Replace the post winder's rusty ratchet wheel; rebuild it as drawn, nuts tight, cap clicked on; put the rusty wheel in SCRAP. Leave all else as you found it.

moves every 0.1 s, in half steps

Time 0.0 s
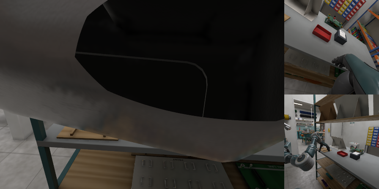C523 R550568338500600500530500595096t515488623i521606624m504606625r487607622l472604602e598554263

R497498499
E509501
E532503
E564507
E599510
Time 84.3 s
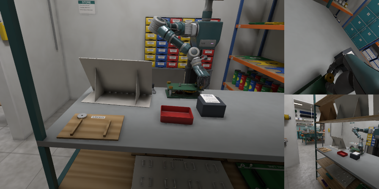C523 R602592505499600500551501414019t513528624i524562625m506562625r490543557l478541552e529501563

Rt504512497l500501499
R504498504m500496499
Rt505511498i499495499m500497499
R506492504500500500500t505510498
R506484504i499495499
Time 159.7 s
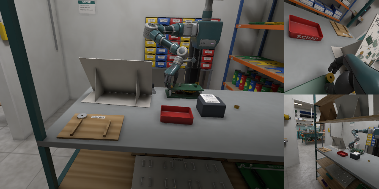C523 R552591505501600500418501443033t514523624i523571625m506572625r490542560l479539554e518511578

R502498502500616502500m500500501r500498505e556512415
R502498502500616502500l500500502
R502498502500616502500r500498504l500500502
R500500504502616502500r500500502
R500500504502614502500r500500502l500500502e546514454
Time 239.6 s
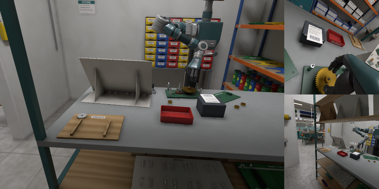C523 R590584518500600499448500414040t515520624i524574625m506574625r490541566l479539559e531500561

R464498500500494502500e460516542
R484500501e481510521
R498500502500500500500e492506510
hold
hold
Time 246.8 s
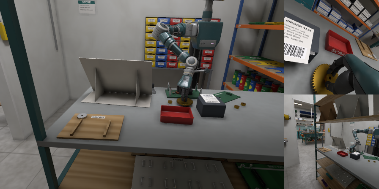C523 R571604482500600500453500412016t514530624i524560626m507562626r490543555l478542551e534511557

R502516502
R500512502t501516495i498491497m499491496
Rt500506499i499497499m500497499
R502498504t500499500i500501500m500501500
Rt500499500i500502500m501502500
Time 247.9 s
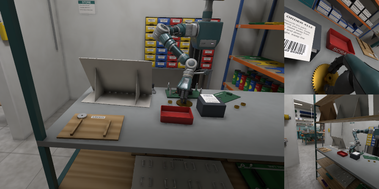C523 R571607482500600500453500412039t515520624i524573625m506574625r490542558l478541552e535513557

Rr501497505l501499506
Rr501498504
Rr500499503l501499504
Rl500500502
Rr500501501
Rr500501501l500500501
Rr500501501
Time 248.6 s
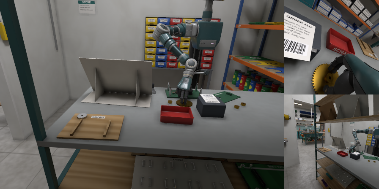C523 R571607482500600500453500412041t515519624i524574626m506574626r490540565l478539559e535513557

R502496502
R502488502r500500501
R502474502
R502452502
R502432504e487464513
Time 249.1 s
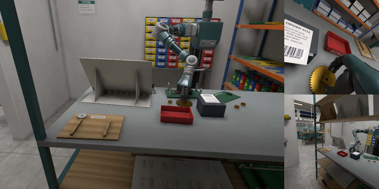C523 R571600482500600500453500412041t515519624i524574626m506574626r490540566l478539560e534511558

R501418512e483454519
R501418526t500503500i500497500m500498500e477460527
R499434554500494500500t500506499m500496499r500500499
R498458582500490500500t500502500m500498500r500501500
R497480602500488500500r500501500e442510577
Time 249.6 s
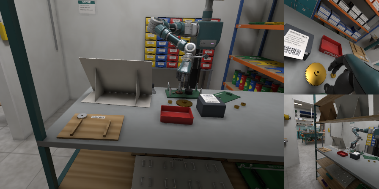C523 R570584495500600499457499409034t515522624i524572626m506572625r490540566l478539560e525502568

R497494608502488500500r500500501e446524579
R497500598502488500500
R498500582500490500500
R501502560500492500500
R502500538
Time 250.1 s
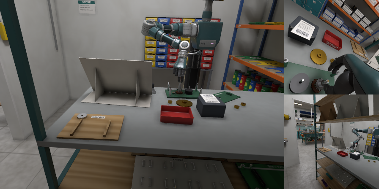C523 R569584516500600499466499406035t515521624i524571626m506572626r490540567l478539560e514507586

R501498518502498500500
hold
hold
hold
hold
R502506500
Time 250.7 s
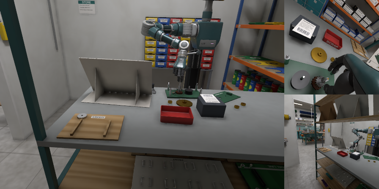C523 R569584517500600500466500406035t515521624i524571626m506572626r490540567l478539560e514507587

R502514500
R500528500
R500540500e500520494
R500542502
R502536502t500503500i500497500m500496500
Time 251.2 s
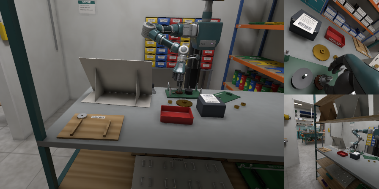C523 R569592517500600500466500406035t515521624i524571626m506572626r490540567l478539560e514510585

R502526502t500505500i500494500m500494500
R502518502t500505500m500494500
R502508502t500505500i500494500m500494500
Rt500504500i500494500m500494500
Rt500504500i500494500m500494500
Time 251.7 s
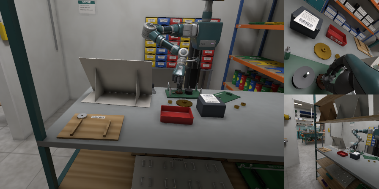C523 R569596517500600500466500406019t515529624i524562626m506562626r490540567l478539560e515512584

Rt500504500i500494500m500494499
Rt500504500i500494500m500494499
Rt500505500i500494500m500494500
Rt500500499i500493500m500499500
Rt500505499i499497499m500498499r500500499
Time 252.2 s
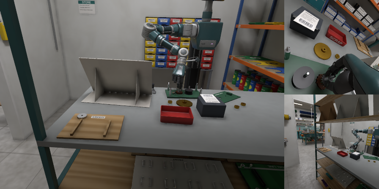C523 R569596517500600500466500406011t515530625i525555627m507557626r490540567l478539560e515512584

Rt501512497i498496498m499495497r500500498l501500498
Rt502518494i498494496m499493496r500500497
Rt501514496i499494497m499494497r500500497l501500497
Rr500500497
Rt501512497r500500497l501500497
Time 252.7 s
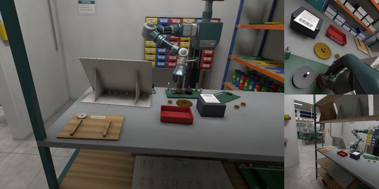C523 R569596517500600500466500406008t515533624i525555625m506556625r490540563l479539557e515512584

Ri498494498r500500497
hold
R502496500r500500497l500500498
hold
hold
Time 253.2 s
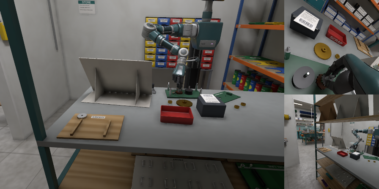C523 R569596517500600500466500406008t515532625i524556626m506556625r491540559l479539553e515512584

Rt501512496r499501498l500501498
hold
R502494500t501515495i498492497m500494497
R502484502t501517495m500493497r500501499l500501499
R502468502t502518494i498491497
R502452502r500502499
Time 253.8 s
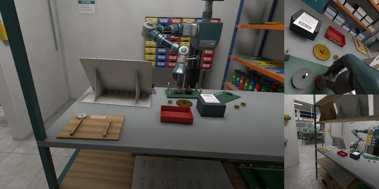C523 R569591517500600500466500406008t515533624i524555626m506556625r490541557l478541551e515511585

R502442500l500501500
R502438500
R502444502
R502458502
R508476504t501511496i498493497m500495497
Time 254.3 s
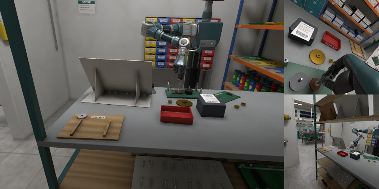C523 R569579516500600500466500406008t515533624i524555626m506556625r490542556l478542551e513508589

R518490505t501513496m500494497
R538496510t501515495i497492496m500493496
R557498513t502517494i497491496
R579498518t502517495e529486437
R595500523
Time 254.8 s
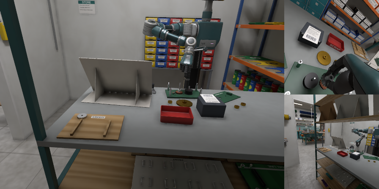C523 R582578519500600500466500406008t515533624i523556625m506556625r490543556l478542551e517507580

R605500525
R607500525
R607498525e578500410
R607500525e588498412
R605504525
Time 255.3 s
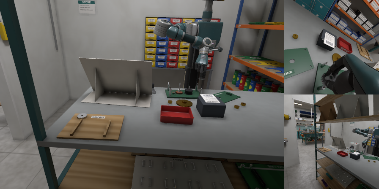C523 R609578525499600500466499406008t515533624i523556625m506557625r490543556l478542551e536506556

R601514523
R583536520
R553560515
R526574509
R508576504
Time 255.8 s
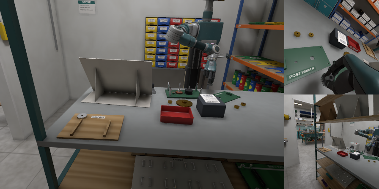C523 R624592529499600500466500406008t515533624i523556625m506557625r490543556l478542551e555515543

R502562502
R502542502
R504522502
hold
hold
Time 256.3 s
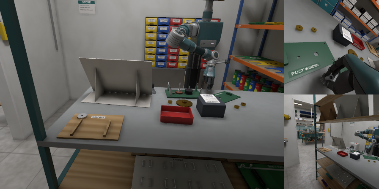C523 R624600529500600500466500406008t515533624i523556625m506557625r490543556l478542551e557521543

R500498502
hold
hold
R502504502
R502512500
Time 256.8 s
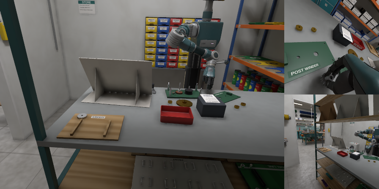C523 R624601529500600500466500406008t515533624i523556625m506557625r490543556l478542551e557521543

R502520500
R502524502
R502520502
R502514502t501513496i499493498m500494498
Rt500504499i500498499m500498499
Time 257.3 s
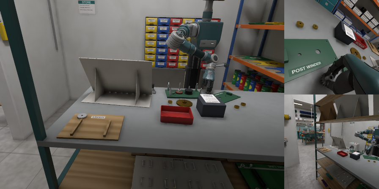C523 R624606529500600500466500406008t515533624i524556626m506557625r490543556l478542551e558524543

Rt500499500i500501500m500501500
Rt500499500m500501500
Rt500498500i499502500m500502500
Rt500498500i499502500m500502500
Rt500494500i500507500m500507500r500499501l500499501
Rt500490500i500515499m500512500r500497503l500500503
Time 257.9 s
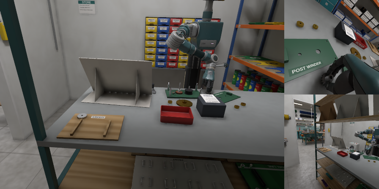C523 R624606529500600500466500406020t515528625i523562626m506563625r490542557l478541552e558524543

Rt500492500i500513500m500511500r500498506l501498505
Rt500496500i500507500l500499503
Rr500500503l501497504
Rr500500502
Rr500500502l501499503
Rr500500502
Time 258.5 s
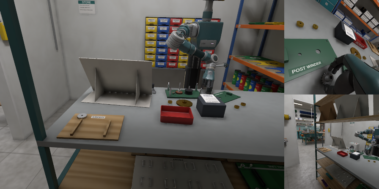C523 R624606529500600500466500406035t514522625i523572625m506572625r490540564l479538558e558524543

Rr500500502
Rr500500502l500501501
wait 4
R502500502
hold
hold
R502490502
R502476502
R502454502
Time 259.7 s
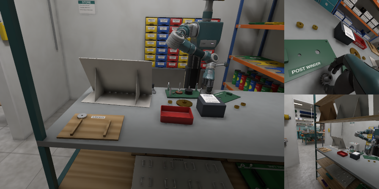C523 R624604529500600500466500406035t514522625i523572625m506572625r490540566l479539559e557523543

R502434502
R494422500
R480420497500498500500m500501500
R450438492500492500500
R421460486500484500500
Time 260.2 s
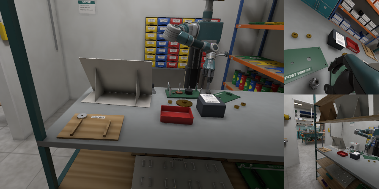C523 R619586528500600500469500405035t514522625i523572625m506572625r490540566l479539559e548511546

R403482481500480500500
R397492481500480500500e393476599
R399498481500482500500
R399498481500482500500
R397500481500482502500
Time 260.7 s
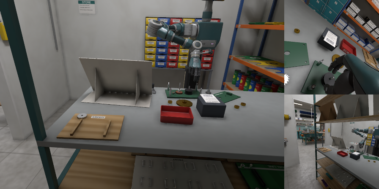C523 R593584522500600500485500401036t514522625i523572625m506573625r490540566l479539559e522506572

R399500481498482502500
R409498484498482500500
R425498486500486500500
R448498491500490500500
R470498495
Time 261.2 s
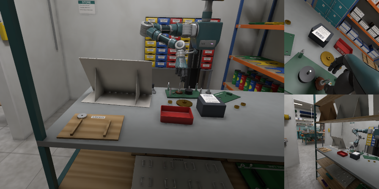C523 R571584518500600500499500400036t514522625i523572625m506573625r490540566l479539559e511509594

R486498499500498502500
hold
R502500502
hold
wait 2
R502508500
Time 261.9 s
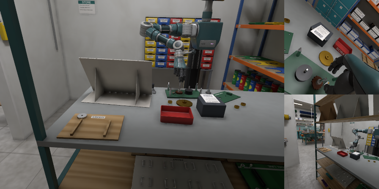C523 R569584517499600500500500400036t514522625i523572625m506573625r490540566l479539559e511509596

R502522500
R502546500
R502564500
R502568502
R502560502t501503500i500497500m500497500e507524486
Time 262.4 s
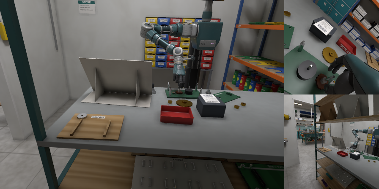C523 R569596517499600500500500400036t514522625i523572625m506573625r490540566l479539559e512511591

R502544502t501506500i500495500m500495500
R502528502i500495500m500495500
R502512502t500505500i500495500m500495500
Rt500504500i500495500m500495500
Rt500504500i500495500m500495500
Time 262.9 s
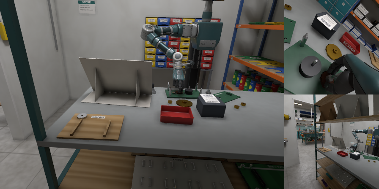C523 R569603517500600500500500400022t515528625i523565626m506565625r490540566l479539559e513515589

Rt500505500i500494500m500495500
Rt500505500i500494500m500495500
Rt500505500i500494500m500495500
Rt500501500i500494500m500495500
Rt500503499i500498499m500499499
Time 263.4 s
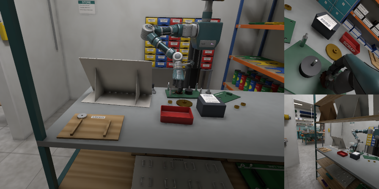C523 R569603517500600500500500400012t515532625i524558626m506559626r490540566l479539559e513515589

Rt500509497i499497498m500498498r500500499l500500499
Rt501515495i499495497m500496497r500500497l500500497
Rt501517494i499493497m500494497l501500497
Rt502516495m500493497r500500497
R502496500t502515496i498493498r500500497l501501498
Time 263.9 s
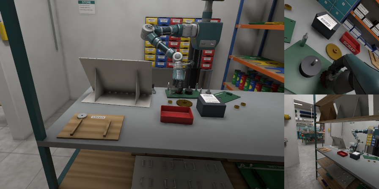C523 R569603517500600500500500400009t515534624i524557625m506559625r490540563l479539557e513515589

R502490500l500500498
R502480500r500500497l500500498
R502464500r500500497l500500498
R502452500
R502442500r500501498l500501498
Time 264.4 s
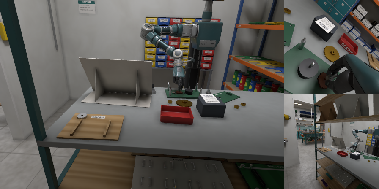C523 R569597517500600500500500400009t515534625i524557625m506558625r490540559l479540553e512513592

R502440502
R504440502
R502446500t503515495r500501499l500501499
R502458500
R502474504
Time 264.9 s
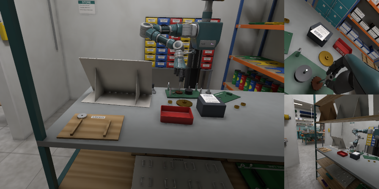C523 R569583517499600500500500400009t515534625i524557626m506558625r490541557l478541552e510511596

R494486508i498492497r499501499
R481494513
R461498526500498500500
R440500537
R422500548500498500500
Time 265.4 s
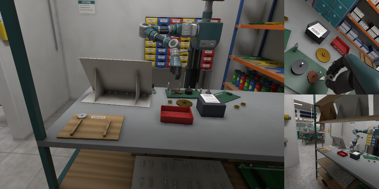C523 R561581521499600500501500400009t515534624i523557626m506558625r490542556l478542551e508512608

R411502554500496500500
R407508554
R413520550500496500500
R438546537
R463568522e503504518
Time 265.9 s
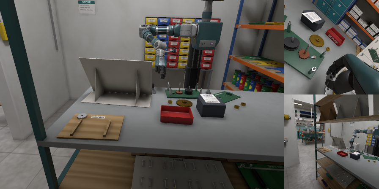C523 R539586533500600500504500400009t515534624i523557626m506558625r490542556l478542551e508514632

R484580509e499502486
R496574502e496494466
R504556502
R506536502
R504516502
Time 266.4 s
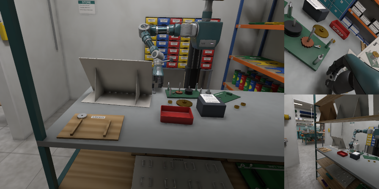C523 R537603534500600500504500400009t515534624i523557626m506558625r490542556l478542551e508514626

R502504502
hold
hold
R502504502
R502512502
